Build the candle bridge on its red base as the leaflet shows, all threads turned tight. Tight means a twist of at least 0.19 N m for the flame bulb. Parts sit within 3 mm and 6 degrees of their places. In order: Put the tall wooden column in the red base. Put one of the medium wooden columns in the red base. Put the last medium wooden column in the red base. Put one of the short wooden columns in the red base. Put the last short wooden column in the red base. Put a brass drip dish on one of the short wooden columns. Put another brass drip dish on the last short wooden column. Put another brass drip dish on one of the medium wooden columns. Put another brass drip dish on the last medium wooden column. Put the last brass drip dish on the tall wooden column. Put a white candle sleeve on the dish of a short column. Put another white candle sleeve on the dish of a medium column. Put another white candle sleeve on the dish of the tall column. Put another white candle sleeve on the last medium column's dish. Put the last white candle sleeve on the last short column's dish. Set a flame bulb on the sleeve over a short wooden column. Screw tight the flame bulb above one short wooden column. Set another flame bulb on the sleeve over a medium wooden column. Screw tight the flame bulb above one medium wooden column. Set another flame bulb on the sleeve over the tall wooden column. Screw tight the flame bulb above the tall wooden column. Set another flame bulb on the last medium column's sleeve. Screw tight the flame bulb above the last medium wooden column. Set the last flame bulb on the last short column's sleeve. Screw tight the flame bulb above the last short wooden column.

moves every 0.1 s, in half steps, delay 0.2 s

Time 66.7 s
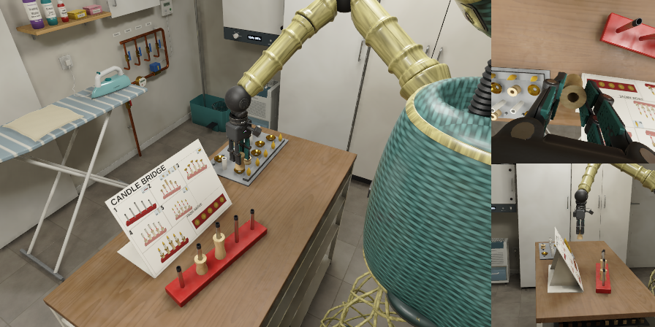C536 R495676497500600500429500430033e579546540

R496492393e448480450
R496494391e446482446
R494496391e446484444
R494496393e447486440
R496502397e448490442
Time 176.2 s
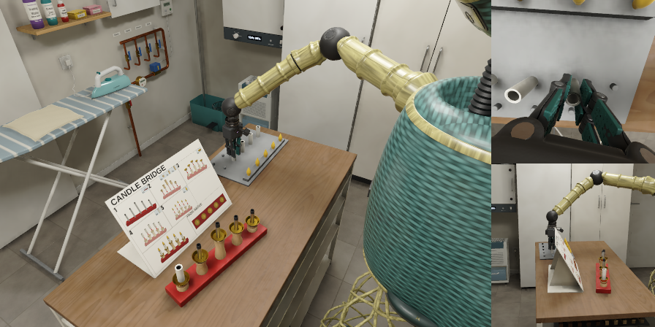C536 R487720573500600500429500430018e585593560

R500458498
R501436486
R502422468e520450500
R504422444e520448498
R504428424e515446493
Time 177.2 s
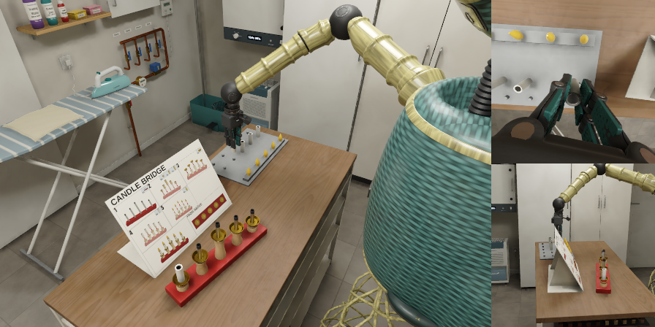C536 R488692550500600501429500430018e590571557

R494458397e480462476
R494462397e476466474
R492466397e472466472
R490468395e466468469
R488470393e463468465
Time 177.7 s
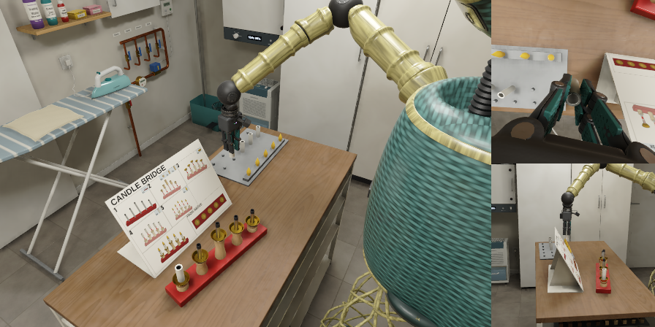C536 R486680523500600501429501430018e584560550

R488472395e461470463
R486474393e457474461
R486478395e453476456
R486482395e453478454
R484482394e452480452
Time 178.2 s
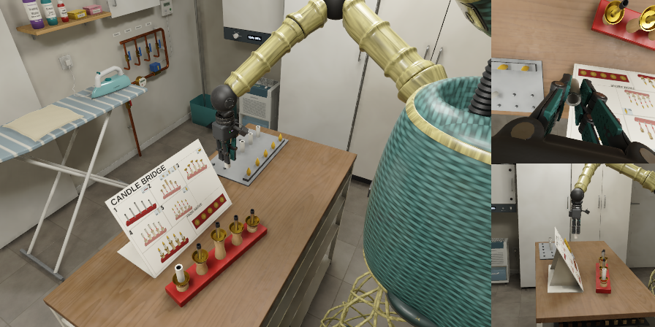C536 R483673495500600501429501430018e572552539

R482486392e448482448
R480488392e446486444
R480492394e446488442
R478494396e445492440
R476498394e445496440
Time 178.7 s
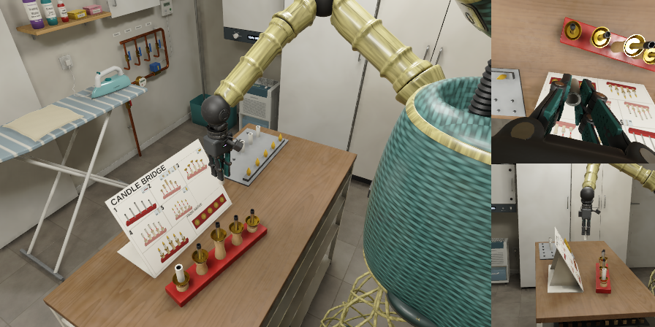C536 R478669466501600501429501430018e557547524

R476502392498500502500e443500433
R474504394e445502432
R472508396e443508429
R472516400e443516427
R471524403e445522430
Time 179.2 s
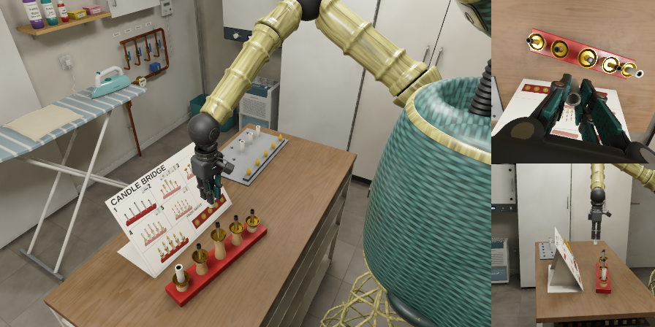C536 R471669438500600500429500430018e541547506

R472530416e449526434
R478530442e464524453
R489528467e476520472
R497518488e489512489
hold
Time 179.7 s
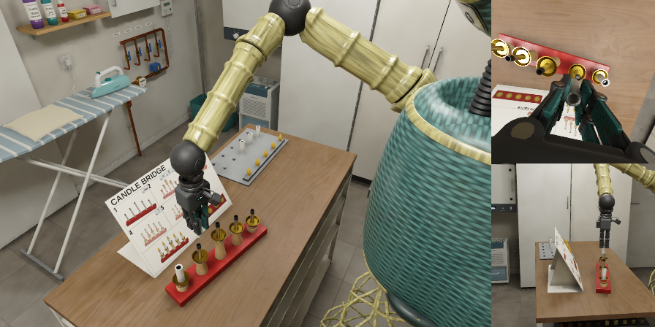C536 R464677416501600500429501430018e530553491

R500500500
hold
R500502500
R500512500
R500522502
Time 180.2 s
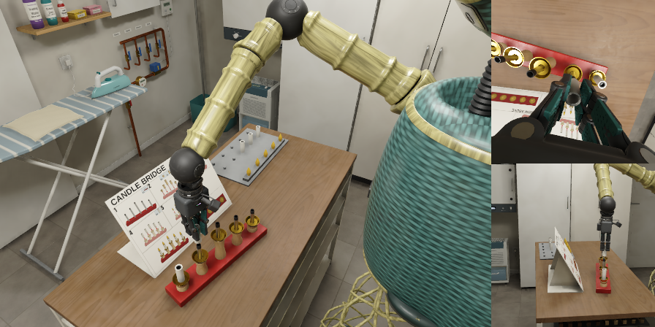C536 R463678416500600500429500430018e529554490

R500524502
R500522500
R500526498e490518497
R500534498e488522497
R500548500e485528493
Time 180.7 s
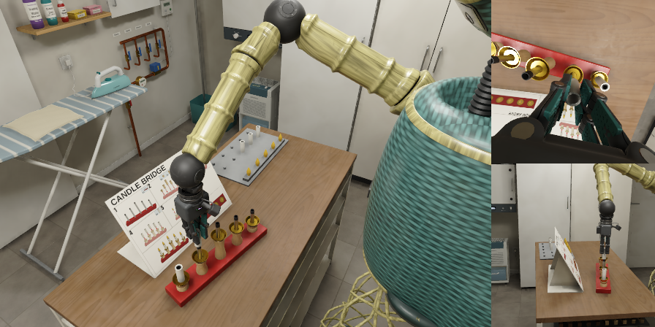C536 R463684416500600500429500430018e527557489

R500556500e483532491
R502550500e485530493
R500534500
R502518500
hold
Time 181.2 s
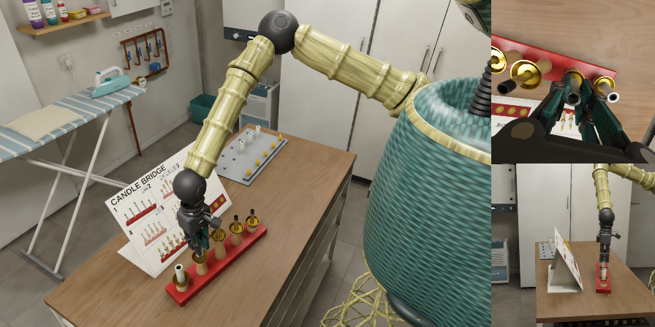C536 R463696416500600500429500430018e523564488

R500500500
hold
R500500500500500500514
hold
hold
hold
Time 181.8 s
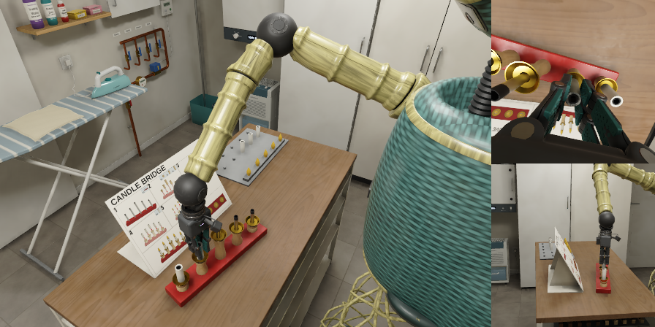C536 R463698416500600500429500430026e523565488

R500496500
R500478500
R500456500
R502432504e523462516
R507418515e532456527
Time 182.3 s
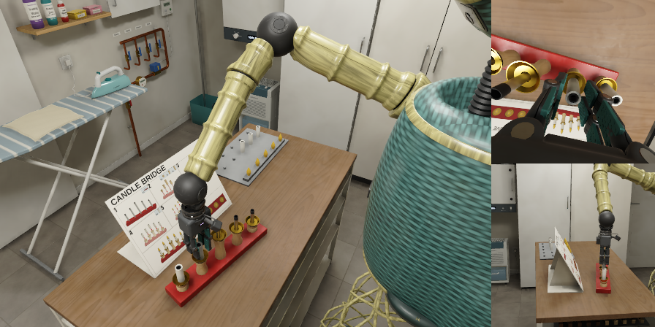C536 R463694416500600500429500430032e524561488

R517424541e543454545
R528442572e551460562
R533466593e555472572
R534482603e556482577
R532494605e554492574
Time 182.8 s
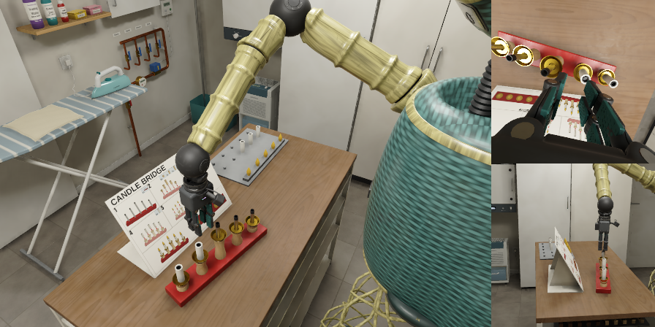C536 R468677427500600500429500430032e537550501

R532500607e556496575
R532504605e555500570
R530508607e555504566
R528510606e555508564
R526512606e555510560
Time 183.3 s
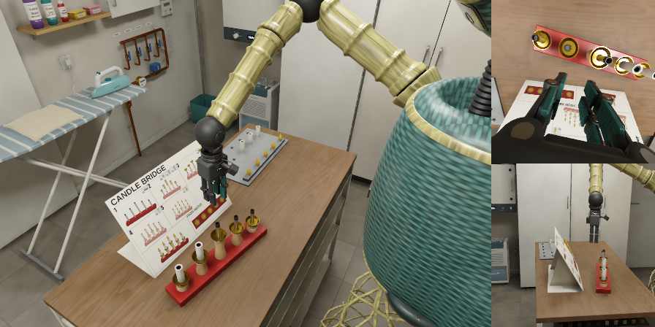C536 R477676455500600499429499430032e553549521

R524514606e556512558
R524514606e556516556
R524514606502500498500e556518554
R524516606e554520550
R522518606e555520546
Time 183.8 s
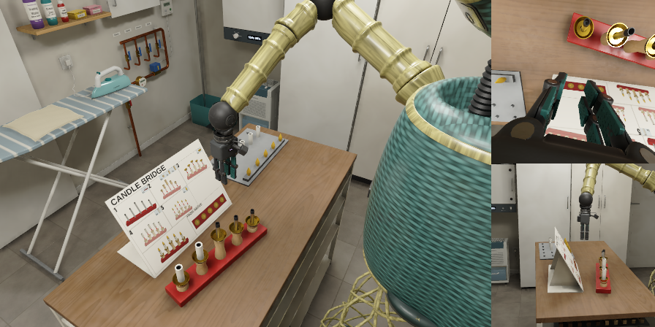C536 R484679484500600499429499430032e569553538

R520518608e553522544
R520518608e553524542
R518518608e551524540
R516518608e547526536
R516520606e544526531
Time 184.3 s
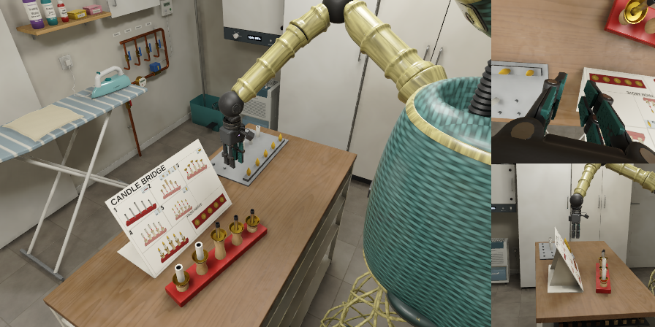C536 R490684513500600500429500430032e584560550

R516520606e540528529
R514520607e538528527
R512522607e532532525
R512524607e528534522
R510522605e525534520
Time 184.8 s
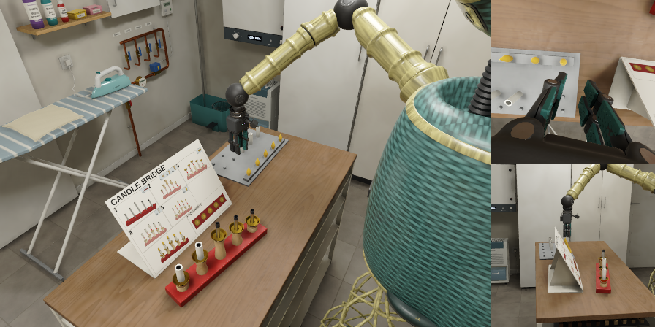C536 R495690543500600500429500430032e595568558

R508522605e519534518
R506524605e511536515
R504528603e505538512
R502532598e499540510
R501532590e493540508
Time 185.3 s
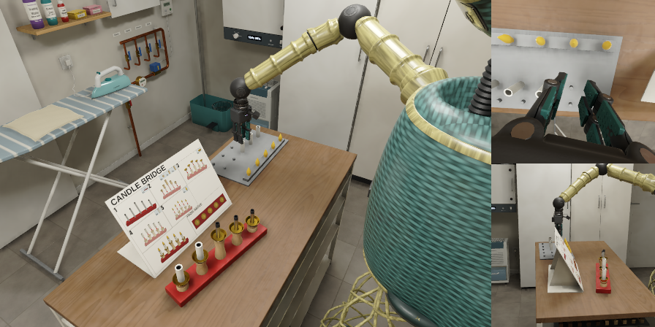C536 R497697572500600499429500430032e599578562

R499530566e490532503
R499526536e490528503
R497516514e494516502
Re496504500
hold
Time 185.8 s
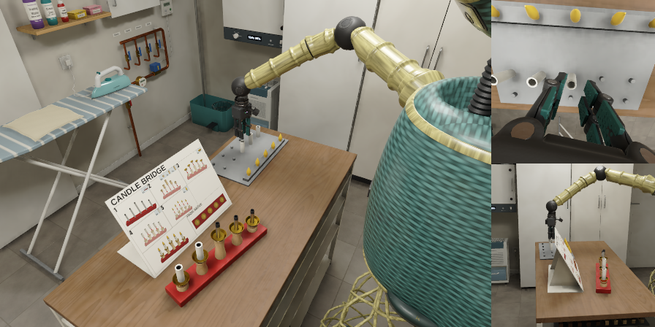C536 R498705590500600499429500430032e598587564

hold
R500514498
R498532498
R498550498
R498556500
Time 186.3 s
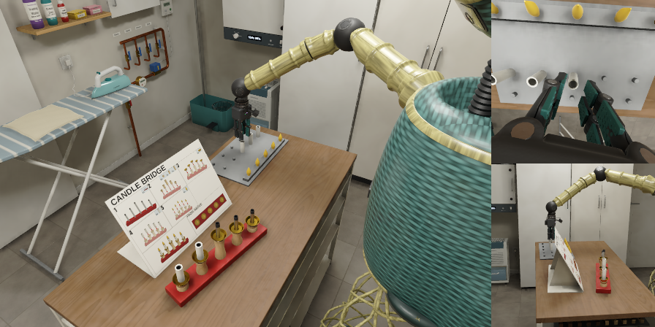C536 R498707590500600500429500430032e596588563

R500548498e488532501
R500534498
R500516500
R500504498
hold
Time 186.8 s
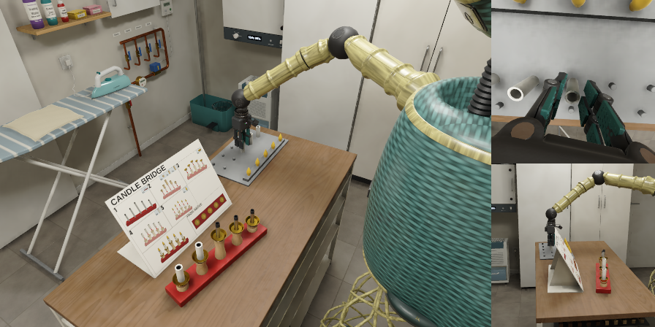C536 R497719590500600500429500430032e593595563

hold
R500498498500500500468
hold
hold
hold
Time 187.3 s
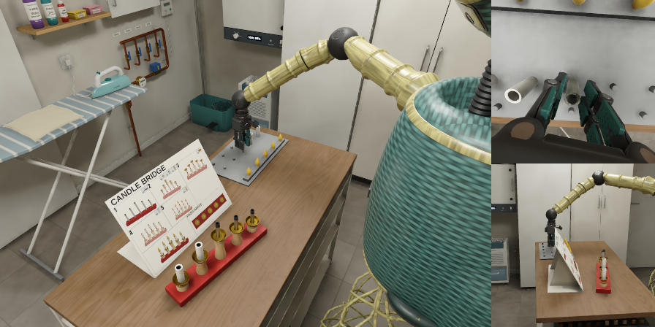C536 R498720590500600500429500430027e593594563

R500496498
R500480498
R500460496
R501440486
R502432468e522454500
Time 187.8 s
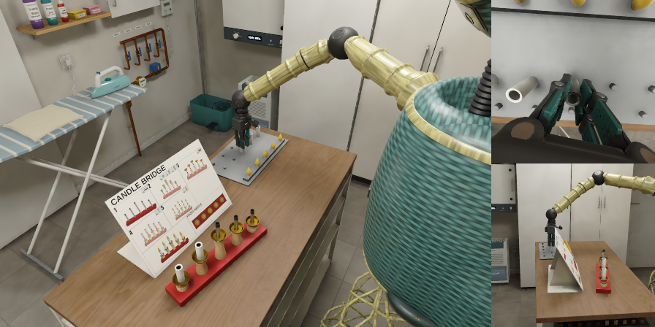C536 R497717590500600500429500430018e594592563

R505438440e522450498
R507446416e518450495
R505454404e513452493
R504460400e505456490
R502464398e499460488
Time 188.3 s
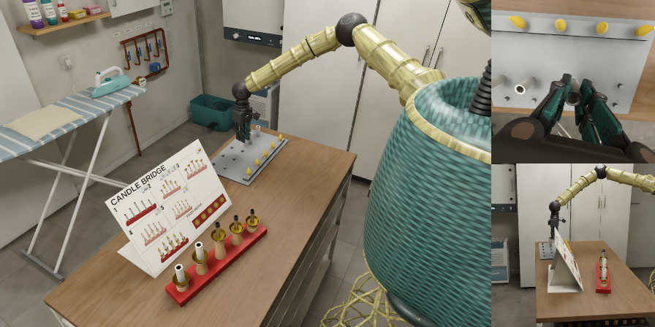C536 R498701576500600501429500430018e600578562

R500466396e493462485
R498468396e487466485
R496470395
R494472395
R494472393e472464476
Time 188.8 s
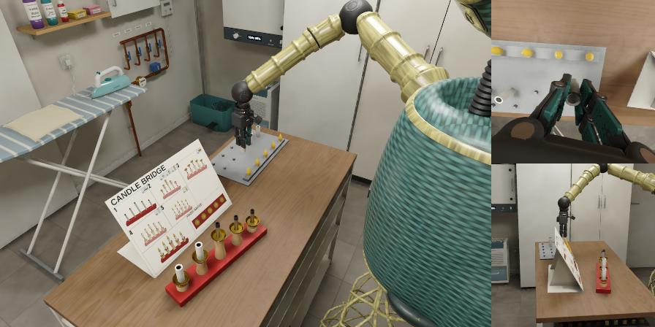C536 R498692548500600501429500430018e597567558

R492472393e474470478
R492474395e468472475
R490474397e462470471
R488474395e458470467
R486476395e457472465
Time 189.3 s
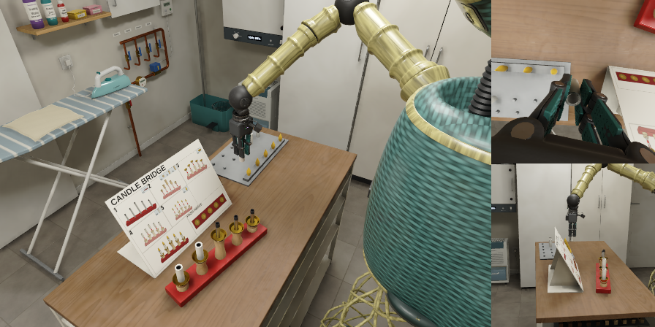C536 R496685520500600501429501430018e588558551

R486476397e455472462
R486474397e453472458
R486476395e451474456
R484476394e449478454
R482478396e448478450
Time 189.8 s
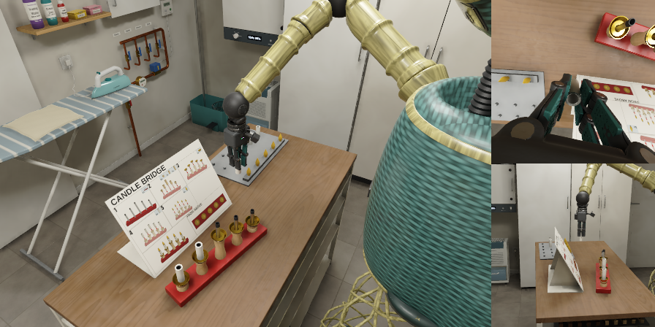C536 R493678492500600501429501430018e575550540

R482478396e450480448
R480478396e450482446
R480480398e448484444
R478480398e448486442
R474482396e447488438
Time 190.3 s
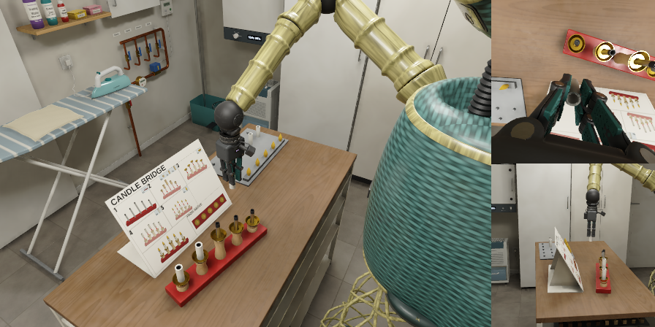C536 R487672464501600501429501430018e560544525

R474486398e449492436
R474490402e451496436
R475496410e452502440
R479504432498500502500e463506455
R485514461e474510472
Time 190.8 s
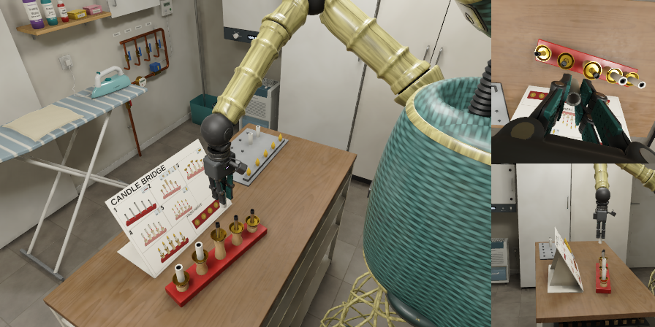C536 R480668437501600501429501430018e546543507

R493510483e487508489
Re496502498
hold
R502500500
hold
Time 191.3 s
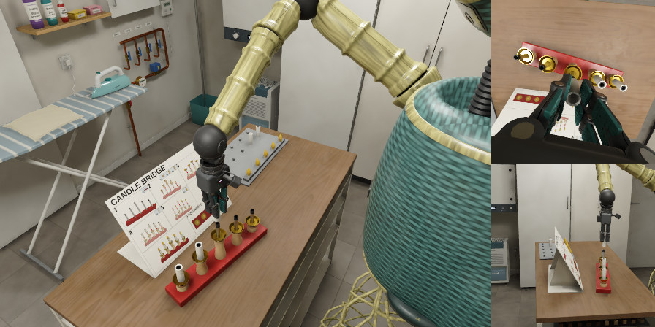C536 R477670430500600500429500430018e542544504

hold
R500500502
hold
hold
R500500500
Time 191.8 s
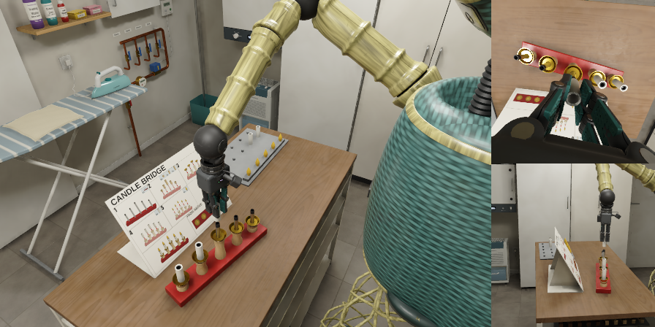C536 R477670430500600500429500430018e542544504

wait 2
R500514500
R498526500500500498500
R498526500e486518497
R498522500e490514499
R500526500e490514497
R502534500e486518495
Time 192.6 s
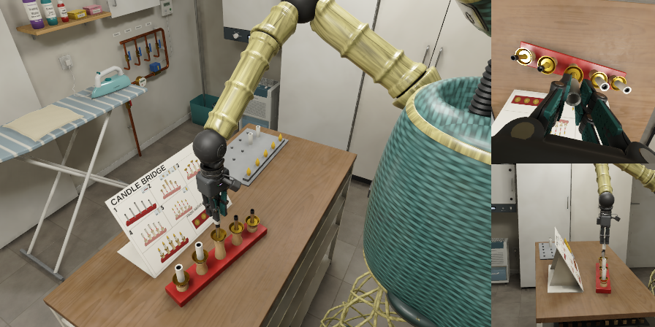C536 R477675430501600500429501430018e540547503

R502548500e481524492
R500558500e477530490
R500552500e479528490
R502536500e487520493
R500516498e492508495
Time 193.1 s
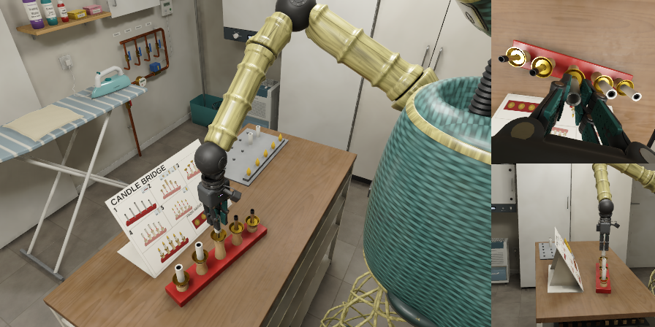C536 R477687430502600500429501430018e535554502

Re496502496
R500502500
hold
R500502500500500500514
hold
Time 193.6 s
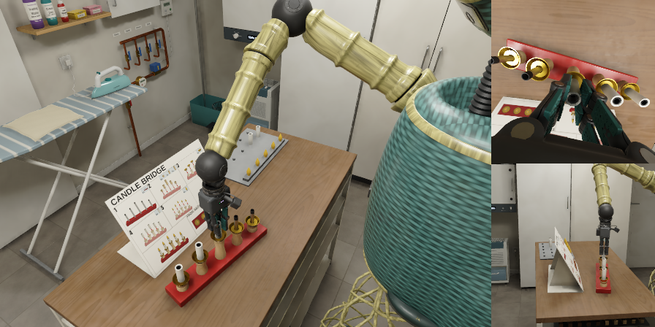C536 R477690430501600500429501430018e534555501

hold
hold
R502496500
R502478500
R500458500e517478509
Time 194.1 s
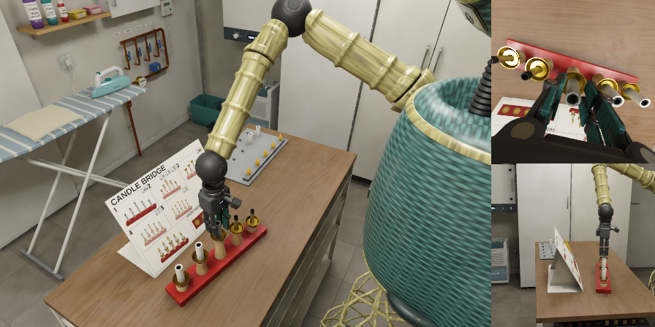C536 R477690430501600500429501430032e534554501

R500440504e525472516
R503436516e532468523
R508450547e543474539
R512468577e550484556
R516486600500500500500e555496570
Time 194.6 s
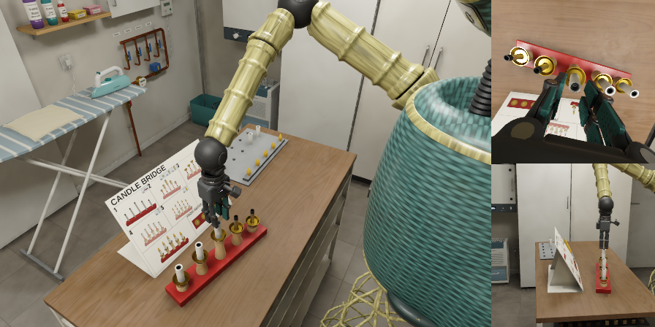C536 R478678433501600500429501430032e542547506

R518498610e557502573
R517506612e557508571
R518506608e555510564
R518510606e555512560
R518512610e556514558
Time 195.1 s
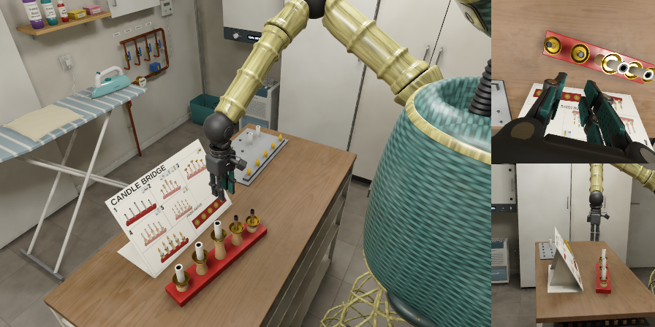C536 R482676460501600499429500430032e558548525

R518512608e556516556
R518514610e556518554
R518514608502500500500e554520550
R518514610e555520546
R518516608e555522544
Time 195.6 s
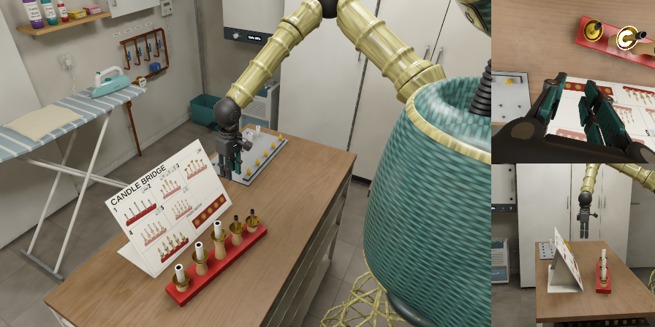C536 R488679490500600499429500430032e574553541

R518518608e553524542
R516516608e551524538
R518518606e548524534
R518518608e546526532
R518516606e544526529
